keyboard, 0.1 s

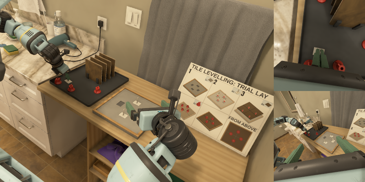R 86 429 521, -27 31 91, 96 4 27, 110. L -318 719 1056, 28 91 32, 75 0 -66, 1. Base. Camera 752, 8 59 81, 99 -13 0

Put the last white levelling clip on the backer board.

L> d2 r6 s1 x1
